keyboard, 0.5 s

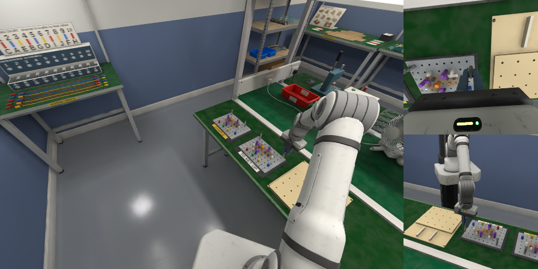R 460 713 555, -1 100 -1, 52 -1 -86, 11. Base. Camera 1551, 0 72 70, 100 0 0

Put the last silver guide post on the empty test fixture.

> a10 f14 w26 l1 x11
